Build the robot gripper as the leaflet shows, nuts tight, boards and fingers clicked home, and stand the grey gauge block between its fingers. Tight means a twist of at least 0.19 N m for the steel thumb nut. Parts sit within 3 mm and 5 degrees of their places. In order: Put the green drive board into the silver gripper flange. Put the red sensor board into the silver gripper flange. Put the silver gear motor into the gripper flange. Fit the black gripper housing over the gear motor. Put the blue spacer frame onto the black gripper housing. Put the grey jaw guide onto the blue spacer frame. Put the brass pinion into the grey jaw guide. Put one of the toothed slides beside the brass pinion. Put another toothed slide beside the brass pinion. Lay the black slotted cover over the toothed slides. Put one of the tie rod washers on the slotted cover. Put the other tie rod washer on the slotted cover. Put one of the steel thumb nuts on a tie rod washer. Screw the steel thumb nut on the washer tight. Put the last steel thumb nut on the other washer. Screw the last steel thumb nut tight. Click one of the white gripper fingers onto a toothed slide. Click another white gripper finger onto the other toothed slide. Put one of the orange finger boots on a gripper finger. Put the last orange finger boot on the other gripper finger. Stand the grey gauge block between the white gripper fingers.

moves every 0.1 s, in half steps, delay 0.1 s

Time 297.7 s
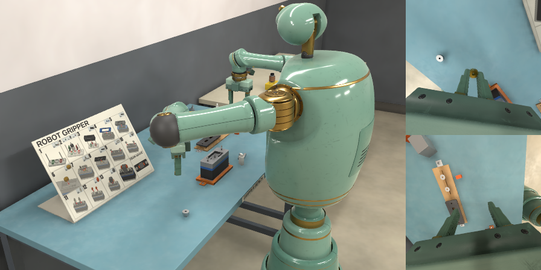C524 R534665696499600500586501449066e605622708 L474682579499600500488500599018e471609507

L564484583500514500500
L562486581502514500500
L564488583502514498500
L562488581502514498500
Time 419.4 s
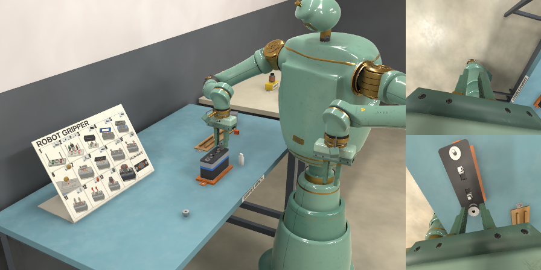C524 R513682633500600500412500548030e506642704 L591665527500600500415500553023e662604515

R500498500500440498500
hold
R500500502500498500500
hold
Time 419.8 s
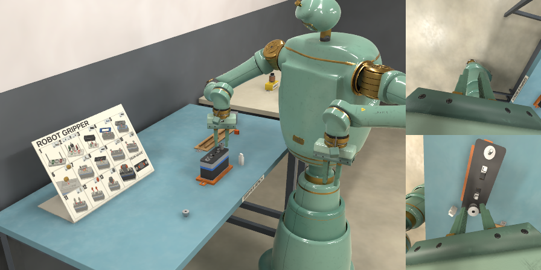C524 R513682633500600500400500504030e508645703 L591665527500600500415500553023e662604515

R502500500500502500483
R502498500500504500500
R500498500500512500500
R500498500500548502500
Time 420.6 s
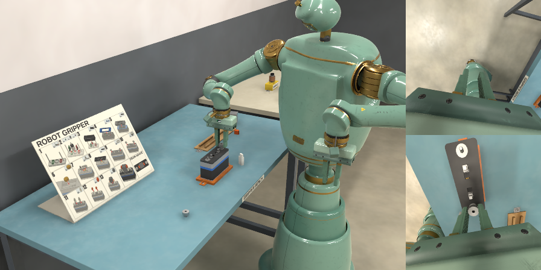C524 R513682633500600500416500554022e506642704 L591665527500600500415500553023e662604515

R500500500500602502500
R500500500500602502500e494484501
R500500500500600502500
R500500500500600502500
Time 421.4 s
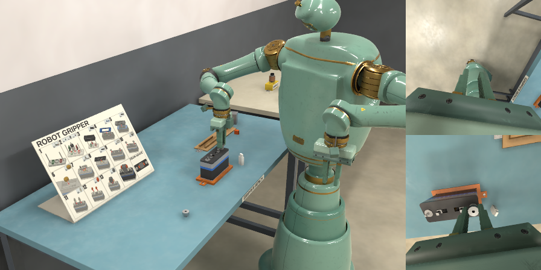C524 R513682633500600500552500585022e502633705 L591665527500600500415500553023e662604515

R500500500500600502500
R500500500500600502500
R500500500498602502500
R498500500498602502500
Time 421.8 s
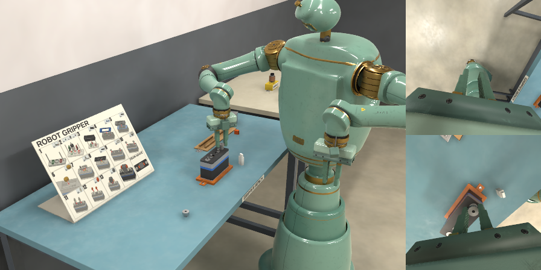C524 R513682633500600500597499526022e501630704 L591665527500600500415500553023e662604515

R498500500500602502500e498492500
R498500500500600502500
R498500500499598504500
R498500500499584504500
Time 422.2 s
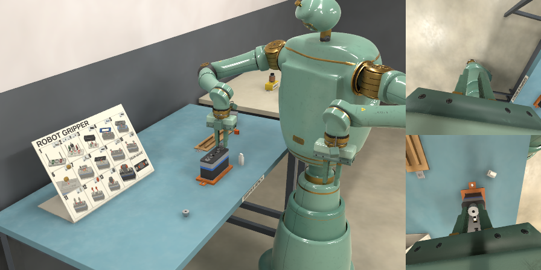C524 R513682633501600500587499452022e500627705 L591665527500600500415500553023e662604515

R498500500500570502500
R498500500500564502500
R498500500500562502500
R498500500500562502500
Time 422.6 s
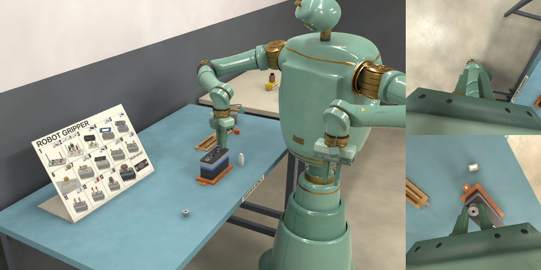C524 R513682633500600500548500412022e499625704 L591665527500600500415500553023e662604515

R498500500500558502500
R498500500500536502500
R498500500500514500500
hold
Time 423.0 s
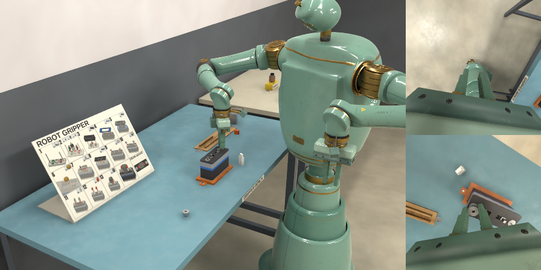C524 R513682633500600500512500401022e499623704 L591665527500600500415500553023e662604515

hold
R498500500500502502510
hold
hold
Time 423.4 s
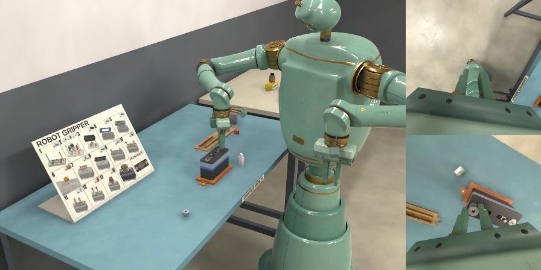C524 R513682633500600500510500401032e499623704 L591665527500600500415500553023e662604515

hold
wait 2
R500490500
R500476502
R497460512500498500500
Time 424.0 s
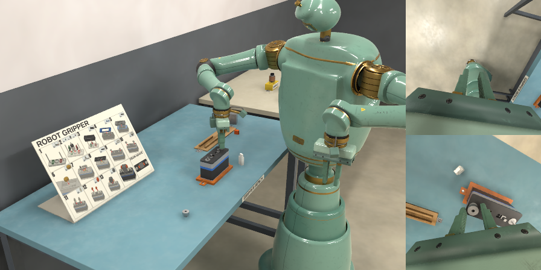C524 R513682633500600500510500401032e499622704 L591665527500600500415500553023e662604515

R489448523500496500500
R476444545500490498500
R465446568500486498500
R457456581500484498500e526480584
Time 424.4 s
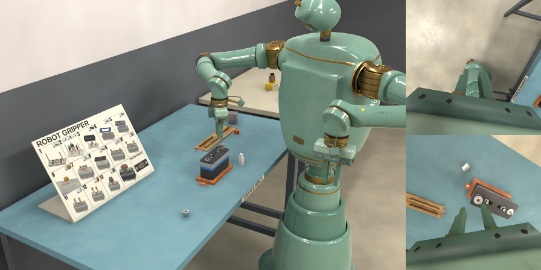C524 R510672638500600500514500401032e499616710 L591665527500600500415500553023e662604515

R457466585502484498500
R460478580502484500500
R463486570502486500500
R471496557502488500500
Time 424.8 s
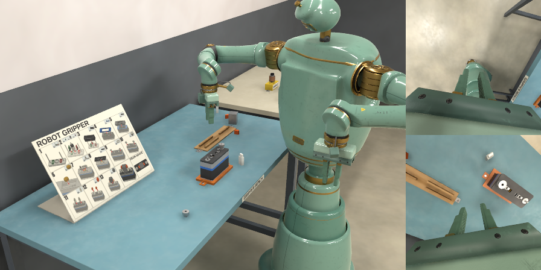C524 R501664655500600499526499403032e505612728 L591665527500600500415500553023e662604515

R478502544500492500500
R486508528500496500500
R492510515502498500500
R497506506
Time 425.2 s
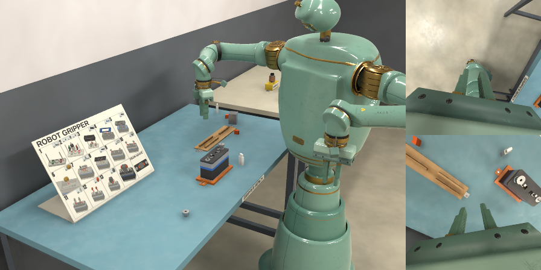C524 R496664665500600499532499405032e511611737 L591665527500600500415500553023e662604515

hold
hold
B500500499
B501502492
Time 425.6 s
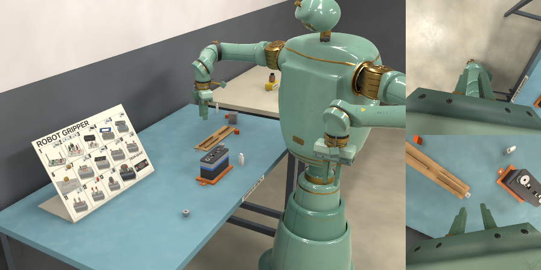C524 R495665666500600500533500405032e511611737 L591665527500600500415500553023e662604515

B502507479
B504512465
B506515451
B507518441
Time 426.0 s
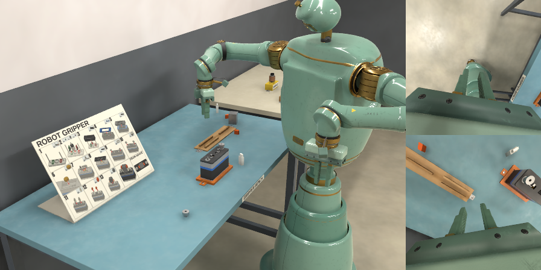C524 R498665672500600500525500403032e517611740 L582665526500600500419500559023e655604510

B508521433
B509522429
B509522428
B508521433
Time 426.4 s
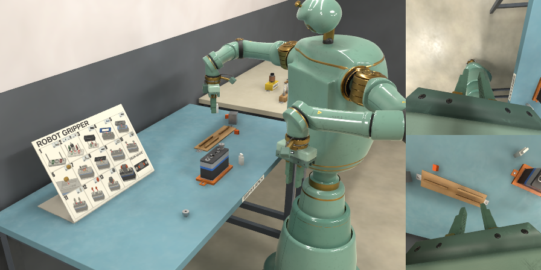C524 R507665686500600500505500400032e539611749 L560665526500600500433500574023e629604496

B508519438
B506516448
B504512460
B503508474
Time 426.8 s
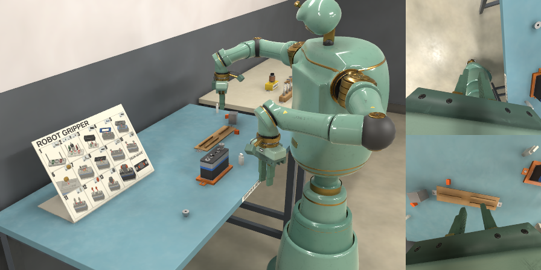C524 R517665697500600500487500401032e561611754 L541665530500600500447500585023e602604488

hold
hold
hold
hold
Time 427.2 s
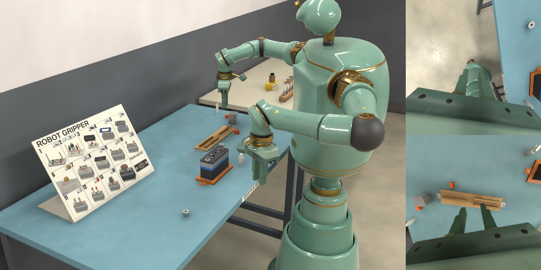C524 R519665699500600500484500401032e566611754 L537665531500600500450500586023e595604487

hold
hold
hold
hold
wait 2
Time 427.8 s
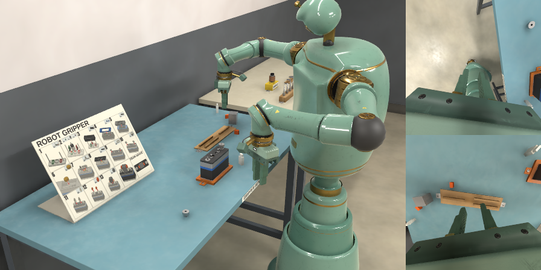C524 R519665699500600500484500401032e566611754 L538665531500600500450500586023e595604487

hold
L498492502
L492488503500498500500
L475492509500494500500
L456500515500488500505
L439514520500484500500
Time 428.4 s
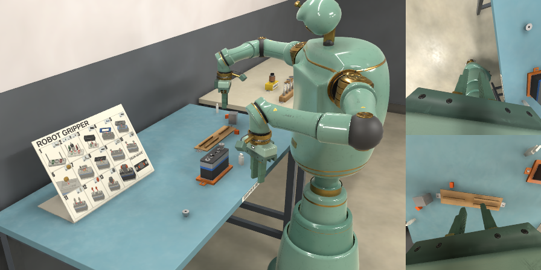C524 R519665699500600500484500401032e566611754 L535663532500600500448500585023e593604488

L429528523500482500506
L422538526500480500500
L418544528500480502506
L416548528500480502500
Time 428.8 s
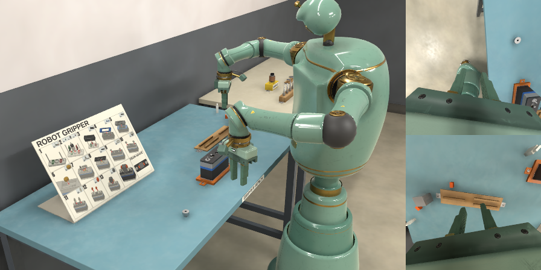C524 R519665699500600500484500401032e566611754 L520669537501600500437501577034e577605494

L416550528500478502504
L418552528500478502500
L420552526499480504500
L422554524499482504500e442526561
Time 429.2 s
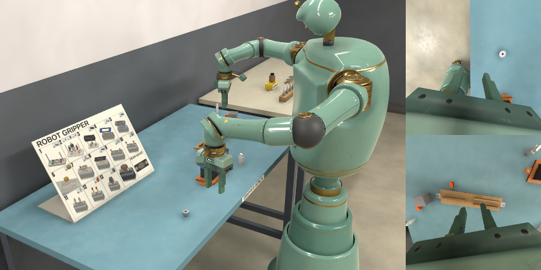C524 R519665699500600500484500401032e566611754 L502680543502600500425501566044e561610505

L429552523500482502500
L439548520500484502500
L449544518500488502500
L460536511499490504500
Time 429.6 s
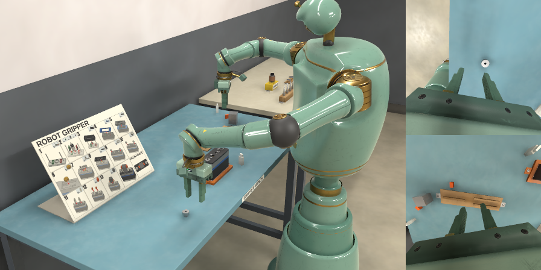C524 R519665699500600500484500401032e566611754 L486691548501600500417501556044e549617519

L471528508499492504500
L481522504
L490516503500498502500
hold
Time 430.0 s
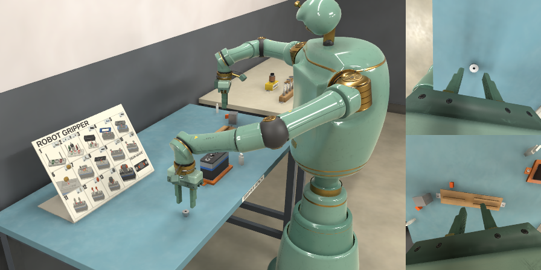C524 R519665699500600500484500401032e566611754 L480698550500600500414500551044e545621527

hold
hold
hold
hold
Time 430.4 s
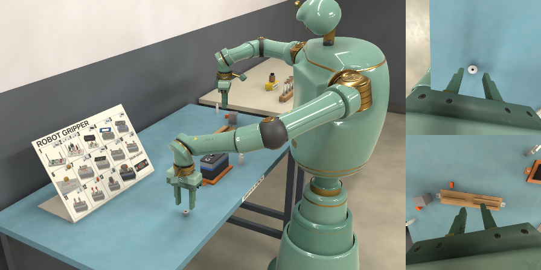C524 R519665699500600500484500401032e566611754 L479699551500600500414500551044e545622528

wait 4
L502506498
L502514498
L502524498
L502528498
L502522498
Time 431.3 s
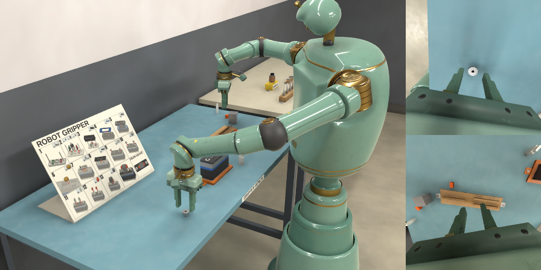C524 R519665699500600500484500401032e566611754 L479702550500600500414500551044e545624529

L500512500
L502506500
L502502500
hold
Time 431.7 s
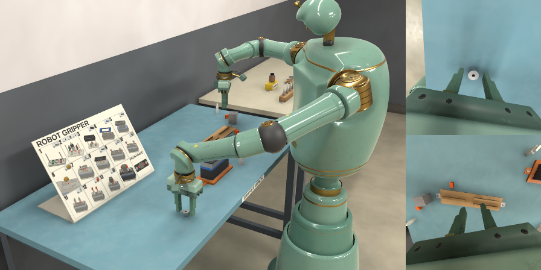C524 R519665699500600500484500401032e566611754 L479706550500600500414500551044e545626530

L500500500500500500468
hold
hold
hold
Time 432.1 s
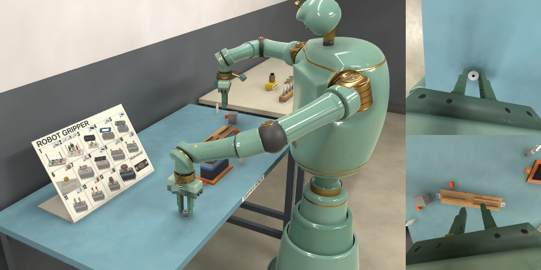C524 R519665699500600500484500401032e566611754 L479706550500600500414500551022e545626530

L502498500
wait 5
L500498502
hold
hold
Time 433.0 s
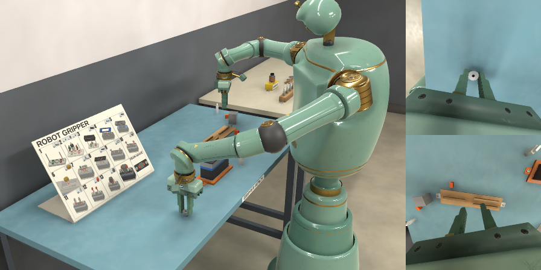C524 R519665699500600500484500401032e566611754 L479706550500600500414500551022e545626530

hold
L502490500
L503478504
L508462519
L514450536
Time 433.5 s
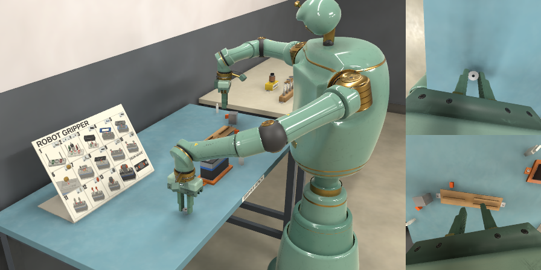C524 R519665699500600500484500401032e566611754 L480704551500600500414500551022e545625529

L519444557e495462493
L525442576e490458503
L531444587
L533446591
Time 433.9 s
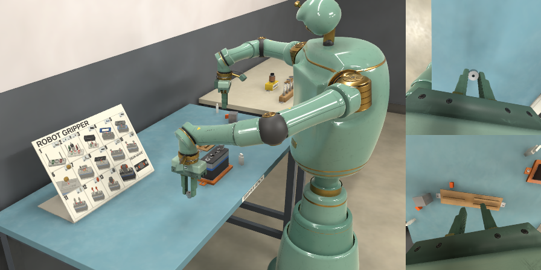C524 R519665699500600500484500401032e566611754 L483692562499600500414499550022e544617527

L533450593
L532452595
L532456597
L532460595
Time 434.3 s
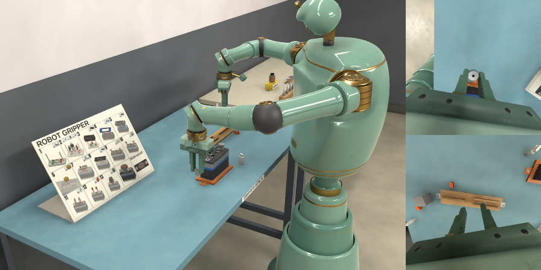C524 R519665699500600500484500401032e566611754 L490681582499600500414500550022e541610532

L529466586
L526472578
L522480565e489482541
L518490551e491486535
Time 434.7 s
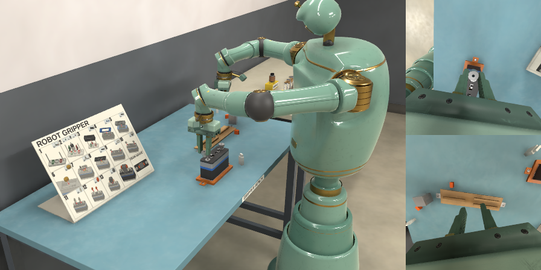C524 R519665699500600500484500401032e566611754 L496674601500600500414500551022e537605542

L512496532
L506502517
L503504508
hold
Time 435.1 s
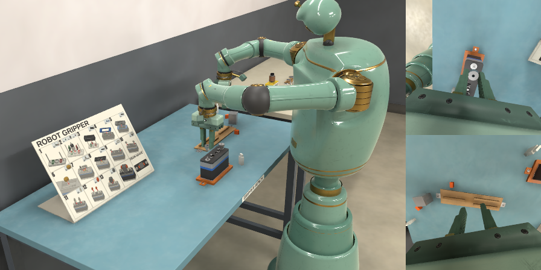C524 R519665699500600500484500401032e566611754 L499673609500600500414500550022e536604548

hold
hold
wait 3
L500508500500500498500
L498516500
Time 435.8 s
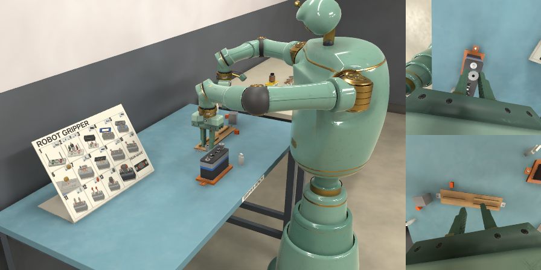C524 R519665699500600500484500401032e566611754 L499673610500600500414500550022e536604548

L498524500
L500526500498500500500
L502520500
L500510500
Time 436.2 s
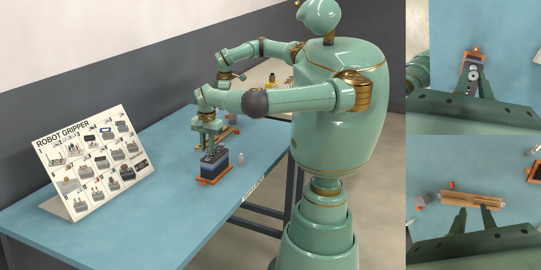C524 R519665699500600500484500401032e566611754 L499678610501600499414501550022e536607550

L500506500
L502506498
L502508498
L500508500
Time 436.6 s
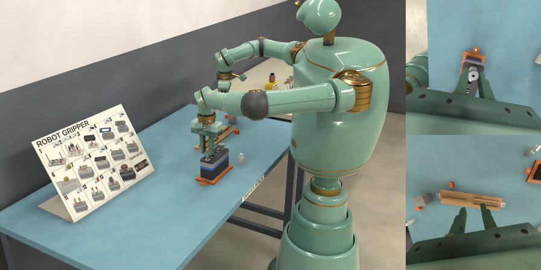C524 R519665699500600500484500401032e566611754 L498680610501600499414501551022e536608550

L500508500
L500508500
hold
L500500498
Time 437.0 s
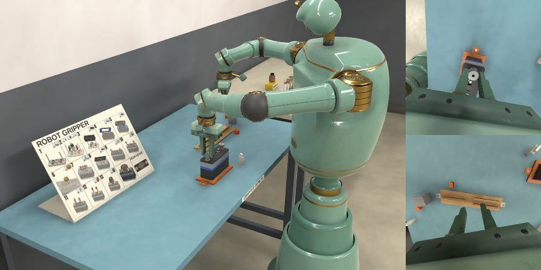C524 R519665699500600500484500401032e566611754 L499682610501600499414501550022e536610550

hold
hold
L500500498500546500500
L500500498500592500500
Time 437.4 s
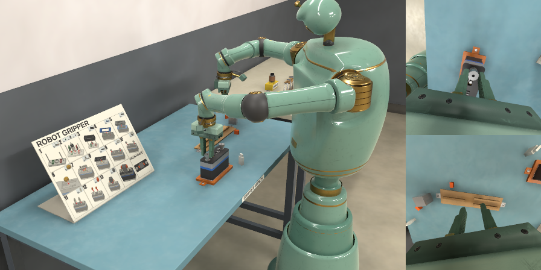C524 R519665699500600500484500401032e566611754 L499682610501600500416501554022e536610550

L498500500500606500500
L498500500500608500500
L498500500500608500500e502518500
L498500500500606500500
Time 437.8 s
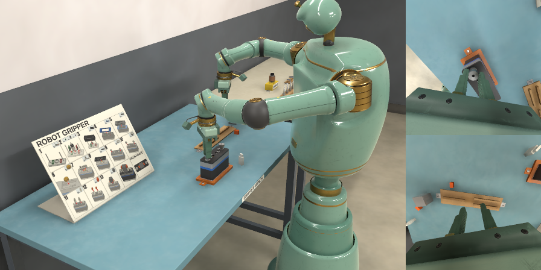C524 R519665699500600500484500401032e566611754 L499682610501600500481501598022e536615549

L498500500500608500500
L498500500500608500500
L500500500500608500500
L500500500500608500500
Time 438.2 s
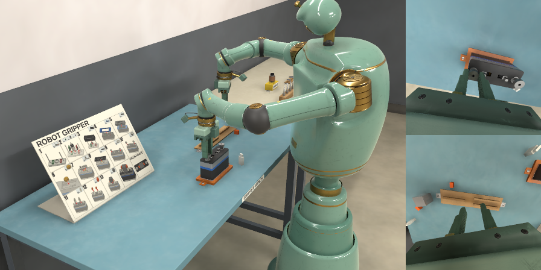C524 R519665699500600500484500401032e566611754 L499682610501600499558500581022e537620549

L500500500500608500500
L500500500500600500510
L500500500500560500508
L500500500500508500500
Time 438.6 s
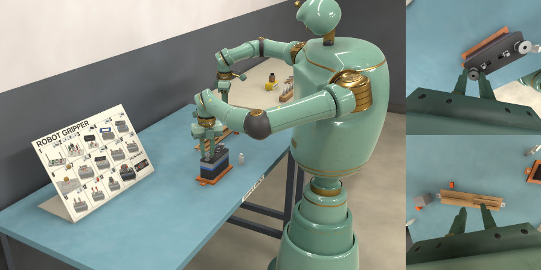C524 R519665699500600500484500401032e566611754 L499682610501600499598499520032e538624550

L502500500500454500500
L502500500500414500500e494478497
L500498500500396500500
L500498498500392500500
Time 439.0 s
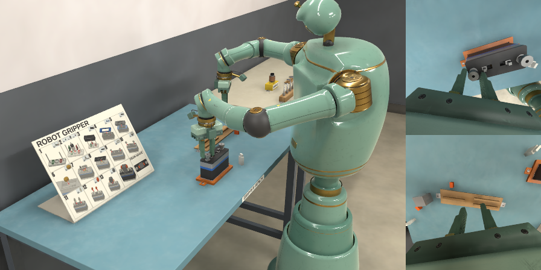C524 R519665699500600500484500401032e566611754 L499683610501600499582500558030e538623549

L502498498500394500500
L502498500500394502500
L502498500500394500500
L502498500500394500500
